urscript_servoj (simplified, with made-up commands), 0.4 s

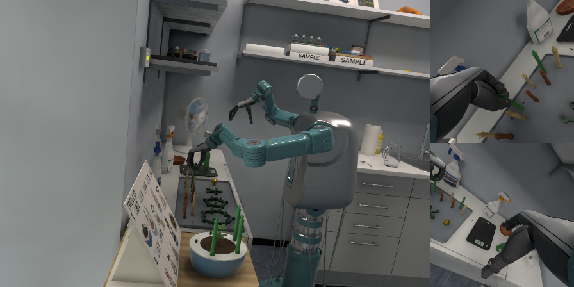R joints 86 66 -36 132 81 -107 55, 411 -291 347, 0 0 -100, 100 0 0, 96, tips 15 -12 123, 21 106 124, 4 106 125. L joints 83 29 -78 96 43 -75 60, 594 92 143, 4 -1 -100, -99 13 -4, 3, tips 15 -37 125, 22 -56 125, 4 -54 123. Torso joints 283. Base. Camera 408 1713 607, 6 -98 -20, -99 -9 12
right: servoj([1.5027, 1.1531, -0.6323, 2.2960, 1.4111, -1.8659, 0.9639])
right: rq_move(0)
right: set_thumb([0.015, -0.012, 0.123])
right: set_index([0.021, 0.106, 0.124])
right: set_middle([0.004, 0.106, 0.125])
left: servoj([1.4406, 0.5032, -1.3539, 1.6720, 0.7527, -1.3044, 1.0497])
left: rq_move(247)
left: set_thumb([0.015, -0.037, 0.125])
left: set_index([0.022, -0.056, 0.125])
left: set_middle([0.004, -0.054, 0.123])
set_torso([0.283])
set_base([0.000, 0.000, 0.0000])

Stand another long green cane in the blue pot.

right: servoj([1.5034, 1.1527, -0.6322, 2.2964, 1.4111, -1.8670, 0.9643])
left: servoj([1.4199, 0.7883, -1.3187, 1.9685, 0.7773, -1.3947, 1.1619])
left: rq_move(255)
left: set_thumb([0.014, -0.046, 0.123])
left: set_index([0.021, -0.052, 0.124])
left: set_middle([0.004, -0.049, 0.121])
set_base([0.000, 0.000, 0.0004])
